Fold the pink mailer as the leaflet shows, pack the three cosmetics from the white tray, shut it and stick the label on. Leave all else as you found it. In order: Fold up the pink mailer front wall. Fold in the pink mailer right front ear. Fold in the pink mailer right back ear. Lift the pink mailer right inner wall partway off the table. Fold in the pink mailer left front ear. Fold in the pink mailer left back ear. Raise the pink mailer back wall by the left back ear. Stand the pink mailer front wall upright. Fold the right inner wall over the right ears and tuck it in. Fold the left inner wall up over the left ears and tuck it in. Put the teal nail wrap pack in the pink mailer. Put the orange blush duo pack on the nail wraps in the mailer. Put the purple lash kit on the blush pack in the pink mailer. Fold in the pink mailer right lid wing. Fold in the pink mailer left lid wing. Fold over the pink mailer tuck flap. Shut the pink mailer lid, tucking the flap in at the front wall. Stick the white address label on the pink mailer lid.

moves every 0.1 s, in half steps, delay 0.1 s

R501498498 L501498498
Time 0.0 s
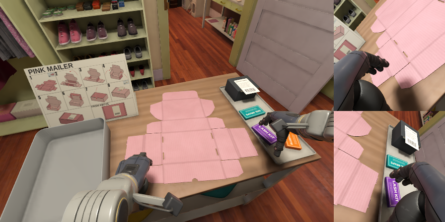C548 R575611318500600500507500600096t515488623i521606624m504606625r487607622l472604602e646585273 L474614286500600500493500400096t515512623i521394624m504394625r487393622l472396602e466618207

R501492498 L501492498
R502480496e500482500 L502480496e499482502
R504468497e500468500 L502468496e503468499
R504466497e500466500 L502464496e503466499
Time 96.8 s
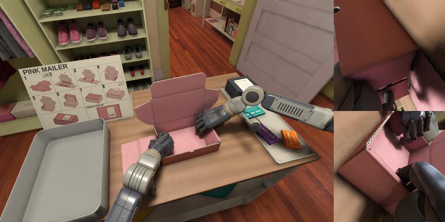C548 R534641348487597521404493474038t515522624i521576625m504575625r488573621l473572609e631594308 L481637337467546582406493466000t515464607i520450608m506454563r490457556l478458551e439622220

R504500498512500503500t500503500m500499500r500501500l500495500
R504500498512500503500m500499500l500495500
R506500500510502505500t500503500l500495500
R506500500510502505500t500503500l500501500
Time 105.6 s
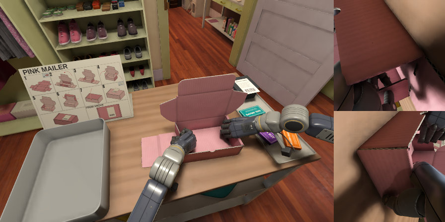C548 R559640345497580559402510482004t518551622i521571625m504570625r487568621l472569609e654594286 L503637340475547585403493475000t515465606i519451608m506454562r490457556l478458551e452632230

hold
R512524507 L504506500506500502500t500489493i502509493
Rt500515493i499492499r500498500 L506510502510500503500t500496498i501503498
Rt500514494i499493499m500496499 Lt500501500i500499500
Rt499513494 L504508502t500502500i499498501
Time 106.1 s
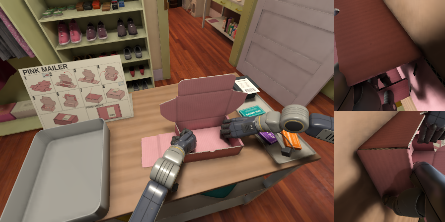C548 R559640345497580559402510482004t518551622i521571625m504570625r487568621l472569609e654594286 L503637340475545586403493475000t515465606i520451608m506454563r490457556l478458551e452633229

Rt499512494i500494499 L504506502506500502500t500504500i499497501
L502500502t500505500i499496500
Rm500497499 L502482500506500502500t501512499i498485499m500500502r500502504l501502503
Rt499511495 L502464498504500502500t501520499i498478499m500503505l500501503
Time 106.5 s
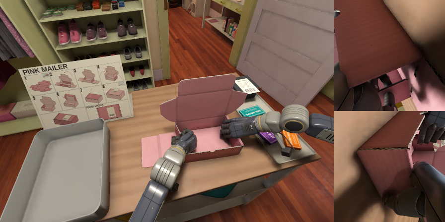C548 R559640345497580559402510482005t518551623i521571625m504570625r487568622l472569609e654594286 L504637340475545586403493476003t515469607i519447609m506455563r490457556l478458551e452633230

Rr500499499 L496448494494500498500t500522503i497479499m500502508r500502507l500501504
L491444489482504493500t500517503m500501508r500500504l500501502
L487456489471506488500t499504501i499495500m500499506r500500502l501502504
L485468489463508486500t501493498i500499500r500500502
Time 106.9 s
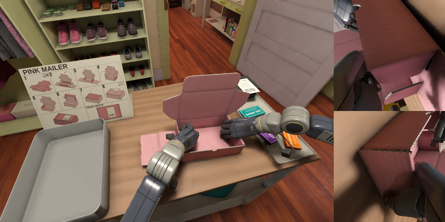C548 R560640345497579561402510482005t517551623i520571625m504569624r487567621l472569609e654595285 L503627338477550583403493478036t515492609i516424608m506457571r490459562l478460555e447629236

L483474489461508486500t501490498m500500502r500500502l501501504
L483476489459508485500r500500502l501500502
L485476489459508485500t500497499r500500502
L483476489459508485500
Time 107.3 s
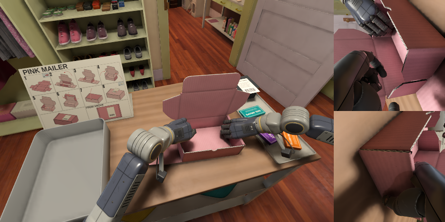C548 R559640345497579561402510482005t517551623i520571625m504569624r487567621l472569609e654595285 L499621334490577563401499485029t516484607i516423608m506457574r490459565l479461559e435614249

L479480489457508485500r500501501
L473486490457508485500
L450500493459506485500
L424516495461502486500
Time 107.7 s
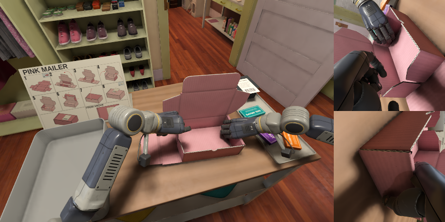C548 R560640345497579561402510482005t517551623i520571625m504569624r487567621l472569609e654595285 L494618331503593536401506490028t516483607i516423608m506457574r490460566l479461559e432607255

L410526496463502488500
L410532496463502490500
L418544497468500492500e492486504
L430558498478500495500e496496498
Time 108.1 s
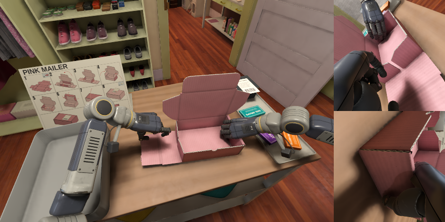C548 R559640345497579561402510482005t517550623i520571625m504569624r487567621l472569609e654595285 L477623329511599512401513489028t516483607i516423608m506457574r490460566l479461559e431605255

L450570497488500497500e502510492
L470572496
L486562497
L498548500
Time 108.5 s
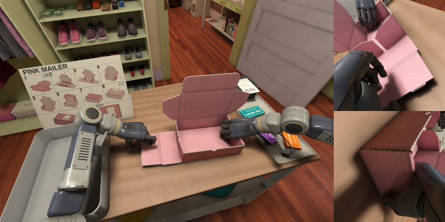C548 R559640345497579561402510482005t517550623i520571625m504569624r487567621l472569609e654595285 L465637328515599501402515488028t516483607i516423608m506457574r490460566l479461559e431607254

L502528502
hold
hold
hold
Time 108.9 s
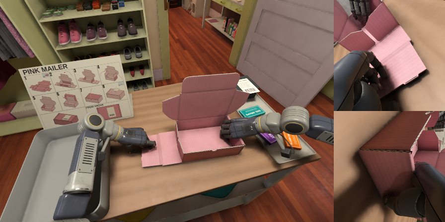C548 R559640345497579561402510482005t517550623i520571625m504569624r487567621l472569609e654595285 L464644328514599501402515488028t516483607i516423608m506457574r490460566l479461559e433609253

hold
hold
L506498500
hold
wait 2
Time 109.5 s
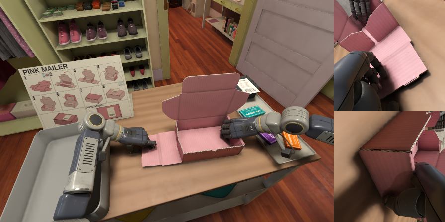C548 R559640345497579561402510482005t517550623i520571625m504569624r487567621l472569609e654595285 L465644328514599502402514488028t516483607i516423608m506457574r490460566l479461559e433609253

L506510500500502506500
L512518501499502510500
L512518501
L510512501
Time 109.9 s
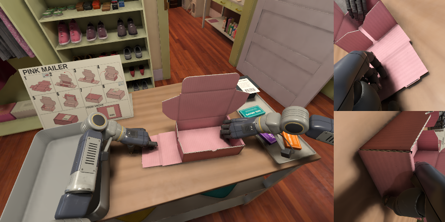C548 R559640345497579561402510482005t517550623i521571625m504569624r487567621l472569609e654595285 L466646328511599501401511489028t516483607i516423608m506457574r490460566l479461559e433610253

L514508501
L524508501
L526508504
L524508503
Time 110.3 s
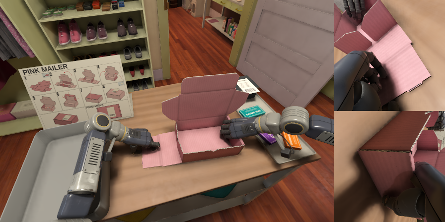C548 R559640345498579561402511483005t517550623i521571625m504569624r487568621l472569609e654595285 L468646328510600502401510489027t516483607i516424607m506457574r490460566l479461559e434610254

L518506503i499498501
L514506501
L512500501i500499500e498496502
L512494501
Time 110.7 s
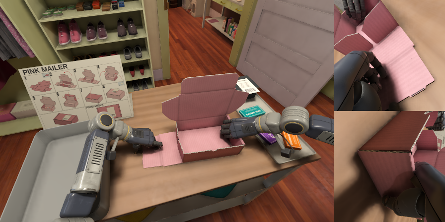C548 R560641346498579561402511483005t517550623i521570625m504569624r487567621l472569609e654595285 L470646328509600501401509488030t516485607i516423608m506457574r490460566l479461559e434610254

L512486501t500497499
L512482501t499496499i500502499
Lt499493499i501506499m500500498r500500498l500499498
L510494501t499490498i501509498m500500497r500500497l500500497
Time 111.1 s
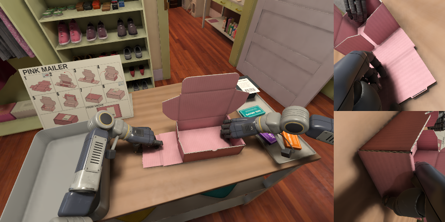C548 R560641346497579561402510482005t517550623i520570625m504569624r487567621l472569609e654595285 L471644328510600501401510488031t517486608i516423607m506457574r490460566l479461559e433609254

Lt500489497m500500497r500500497l501500497
Lt499497498i499495501m500500502r500500502l500500502
L512496501t499497498r500500502l500500502
L514484501t499497497r500500502
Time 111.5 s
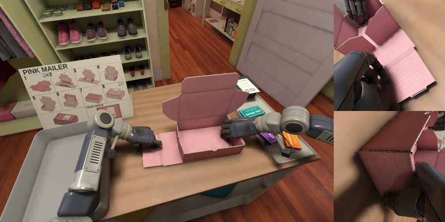C548 R560641346497579561402510483005t517550623i520570624m504569624r487567621l472569609e654595285 L471644328510600501401510488028t517485608i517427607m506457573r490460564l479461558e433609254

L518468503500500496500r500500501l500500501
L526456504t498495497
L534452502500502494500t498495497
Ri500497499 L540448504
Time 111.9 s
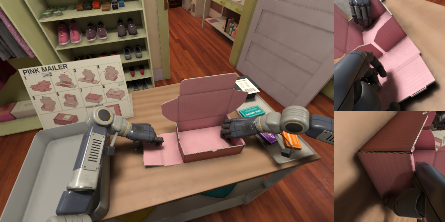C548 R560641346498579561402511483005t516549623i521569624m504568624r487567621l472569609e654594285 L473637328511599501401511488029t517484607i516423607m506457574r490460566l478461559e433607256

L544446507e497480522
L550444507500500498500e497476524
L556446505
L566452506
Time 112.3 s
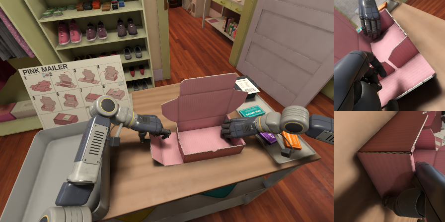C548 R560641346498579561402511483005t516549623i520569624m504568624r487567621l472569609e654595285 L482625330513599502402513489026t516481606i516423607m506457575r490460566l478461559e433603261

L574462509t499501499
L578472509t499502500
L580478509t500502500e518486537
L582484509t500502500e520486537
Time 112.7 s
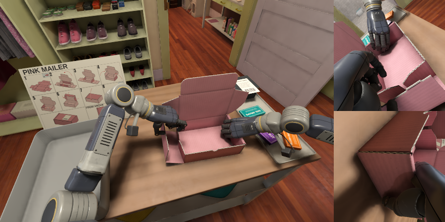C548 R560641346498579561402511483005t516549623i520570624m504568624r487567621l472569609e654595285 L496618331513599501402514489026t515481606i516423607m506457575r490460566l478461559e435601267

L578490509t501502500e524492536
L564498506e522498529
L548502505e517500521
L526502502e509500511
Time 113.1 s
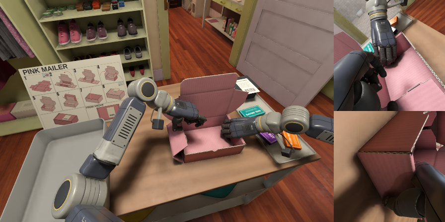C548 R560641346498579561402511483005t516549623i520569624m504568624r487567621l472569609e654595285 L513615333513599501402513489028t515483606i516423607m506457575r490460566l478461559e441599276

hold
Lt501501500
hold
hold
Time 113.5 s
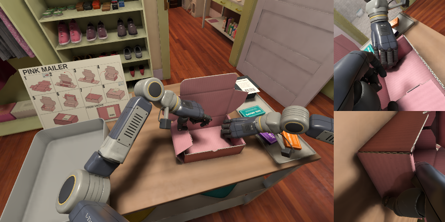C548 R560641346498579561402511483005t516549623i520569624m504569624r487567621l472569609e654594285 L515616333514599501402514489028t516483607i516423607m506457575r490460566l478461559e441599276

hold
L500502500
hold
hold
L500502500
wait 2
Lt500500501i500499502
Lt502504507i500493510m499499511r500500503l501500501
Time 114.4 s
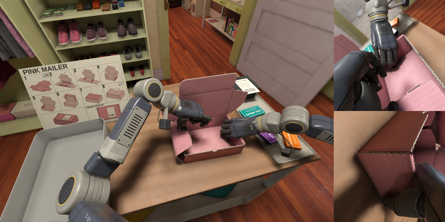C548 R560641346498579561402511483005t516549623i520569624m504569624r487567621l472569609e654595285 L515616333514599502402514489029t516484607i516423608m506457575r490460566l478461559e441599276

Lt500512515i501481516m498487533r499498526l501502514
Lt499522516i503474513m498456548r496472551l499490538
Lt497523510i504481506m498443538r496447551l494460547
Lt498516502i504495502m500450517r498437528l490438529
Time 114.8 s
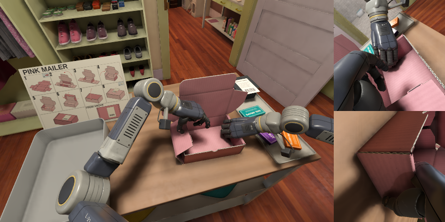C548 R560641346498579561402511483005t516549623i520569624m504569624r487567621l472569609e654595285 L515616333514599502402514489071t516501624i517398624m504432618r488449607l479460587e441599276

Lt500506499i503499500m500478503l492446505
Lt499503499m500491499l498471493
Lr501493499l502490495
L498490500500500498500t499500500i500511501m500506499r500508499l502518505
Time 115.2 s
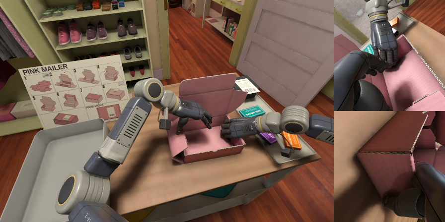C548 R560641346498579561402511483005t516549623i520569624m504569624r487567621l472569609e654595285 L515616333513599501402513489096t516513623i521394624m504396626r487396622l471398604e441599276

L494472500500500496500m500511499r500511500l501507504
L488452499500498496500t499497501i500513500m500511500r500511500l501506503
L478434497500496494500i500511500m500512500r500512500l501505501
L458442491500496492500i500512500m500512500r500511500l500516502e477478487
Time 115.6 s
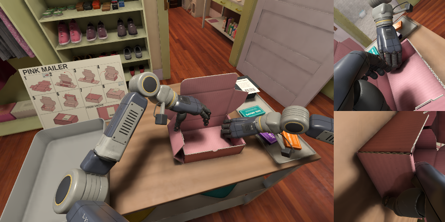C548 R560641346498579561402511483005t516549623i520570624m504569624r487567621l472569609e654595285 L513608333516599502402516488091t516514623i521408625m504406625r487406622l472407608e440597276

L431472488500498492500i500512500m500512500r500511500
L411498484500500492500i500511500m500512500r500512500l500505500
L405510484500500492500t500497501i500499500m500499500r500506500l500499500
L405510484500500492500t500489503i500501500m500499500r500504500l500499500e477516452
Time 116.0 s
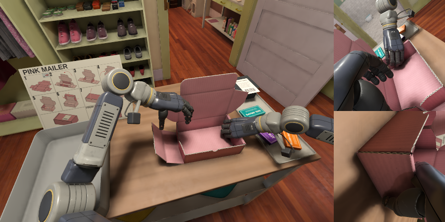C548 R560641346498579561402511483005t516549623i520570624m504569624r487567621l472569609e654595285 L497603330522598503403522486074t515512623i521423626m504421625r487421622l472421609e435596270

L407510484500500492500t500494501i500503500m500505500r500503500l500503500e479510457
L409512484500500492500t500488500m500505500e484510461
L409516484500500492500m500505500e488510465
L417530487501500488500t500491499m500502500e494516468
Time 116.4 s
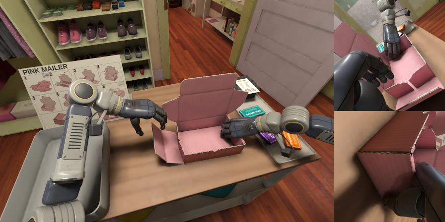C548 R560641346498579561402511483005t516549623i520570624m504569624r487567621l472569609e654595285 L475606326529596504405529486058t515498625i521425626m504423625r487425622l472423609e430600258

L431550490503500480500t500490500m500502500e504530470
L454558493503500480500t500487500
L478554497501500484500t500492500
L494538500501502490500t500494499i500504499m500502499
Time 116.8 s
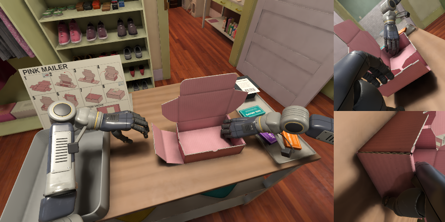C548 R560641346498579561402511483005t516549623i520570624m504569624r487567621l472569609e654594285 L464615325541591506410542487046t515487625i521425626m504425625r487425622l472423609e431606253

L502516500t499497500i500501500m500501500
Lt500495500i500502500m500501500
L502500500t500489499i500504500m500502500
Lt500498500i500498500m500499500
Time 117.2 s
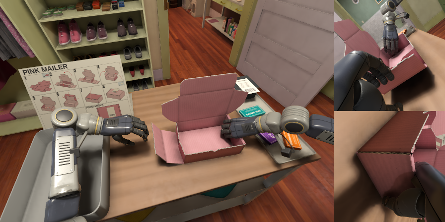C548 R560641346498579561402511483005t516549623i520570624m504569624r487567621l472569609e654594285 L464619325544590506411544488039t515482624i521428625m504427625r487425622l472423609e432609252

Li500497500e492492496
Le481478489
Le475468486
Le477466487
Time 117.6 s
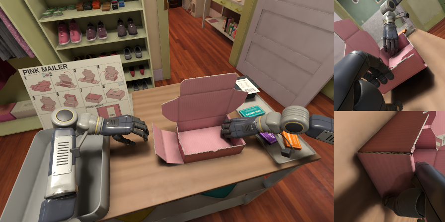C548 R560641346498579561402511483005t516549623i520570624m504569624r487567621l472569609e654595285 L464619325544590506411544488039t515480624i521426625m504426625r487425622l472423609e429605250

Le479466489
hold
hold
hold
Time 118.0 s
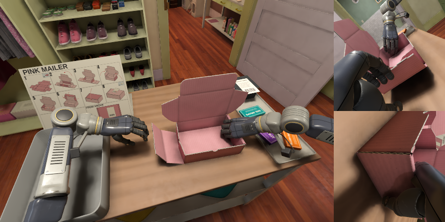C548 R560641346498579561402511483005t516549623i520570624m504569624r487567621l472569609e654595285 L464619325544590506411544488040t515480624i521426625m504426625r487425622l472423609e426600249

L502518496500498496500
L506536492500498494500
L524536495500498492500e511528487
L546524501502498492500e513526491
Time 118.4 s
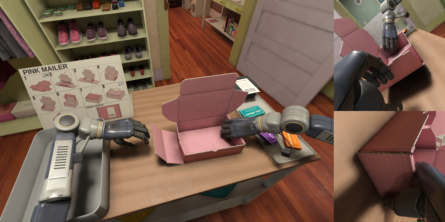C548 R560641346498579561402511483005t516549623i520570624m504569624r487567621l472569609e654595285 L465624324547588506413547487040t515480624i521426625m504426625r487425622l472423609e427603248

L560510504502500494500e514524499
L568500508500500496500e514518505
L569494510500500496500e513514511
L568492510500500494500e513514511
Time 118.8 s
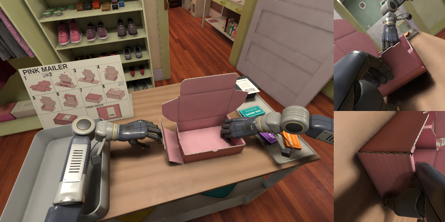C548 R560641346498579561402511483005t516549623i520570624m504569624r487567621l472569609e654594285 L480625325551586508415551487039t515480624i521426625m504426625r487425622l472423609e431609247

L568490510500500494500e513514513
L569490510e513512515
L568496510500500504500e509504519
L564502510499500512500e503492524
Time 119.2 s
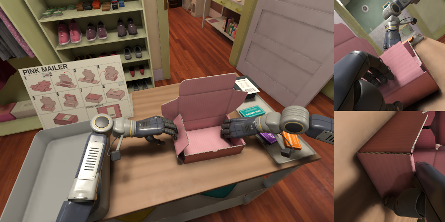C548 R560641346498579561402511483005t516549623i520569624m504569624r487567621l472569609e654594285 L493623327553585508416553487039t515480624i521427625m504426625r487425622l472423609e433611250

L552512507497500524500e496478528
L538522506496500532500e492470530
L526528504496500534500e490466529
L516534503496500536500e492466530
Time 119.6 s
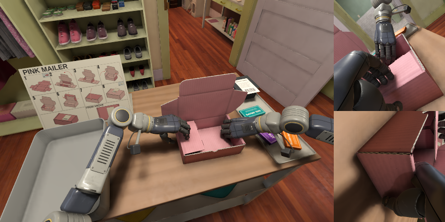C548 R560641346498579561402511483005t516549623i520569624m504569624r487567621l472569609e654594285 L502626329536593505408537486039t515480624i521426625m504427624r487425622l472423609e432607256

L508540504498500534500m500498502e494468526
L501542510504498532500
L495544518514498527500
L493542524523498519500i500502500m500501500
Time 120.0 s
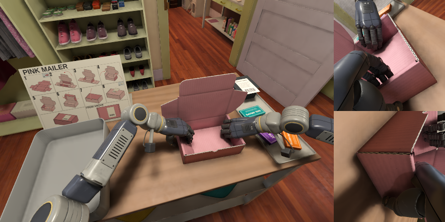C548 R560641346498579561402511483005t516549623i520570624m504569624r487568621l472569609e654595285 L503635330513599507402514486041t515481624i521424625m504424626r487425622l472423609e431600262

L493534522521498513500m500502500
L495524516517498509500i500503500
L495512510510500505500m500502499
Li500504500m500503499
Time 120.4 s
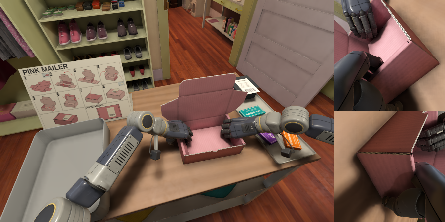C548 R560641346498579561402511483005t516549623i520570624m504569624r487568621l472569609e654595285 L502641335505598521401508486042t515481624i521423626m504424626r487425622l472423609e432602261

Li500505500
L496504502m500504499
Lt500496500i500503499m500502499r500505500l500503500
L494504502504498502500t500495500i500501499m500501499r500506500l500504500
L494502500510498503500r500503500l500504500
L492502500512500503500t500496500i499500500m499500500r500500499l500505500
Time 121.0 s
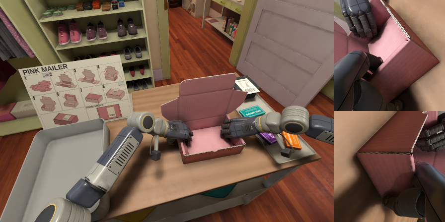C548 R560641346498579561402511483005t516549623i520570624m504569624r487568621l472569609e654595286 L502641335504597523401507487039t515478624i522423625m504424625r487427622l472426609e432602260

L492502500512500501500t500497500i499500500m500500501l500505500
L494500500512498501500t500497500m500500501l500505500
L494500500512498501500t500497500i500500501m500501500r500501500l500503500
L494500498512500503500t500497500i500500501l501500500e493502482
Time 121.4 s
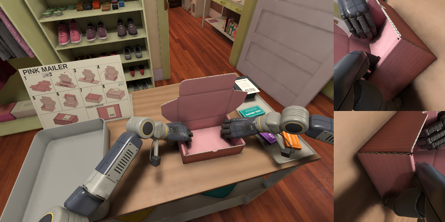C548 R560641346498579561402511483005t516549623i520570624m504569624r487568621l472569609e654595285 L502641335503594533401508488037t515473624i521421625m504422626r487425622l472431610e431605255

L494500498512500503500t500497500i500501500
L494500498512498501500t500497500i500501499
L494500500512498501500t500497500i500500499
L494500500512500501500
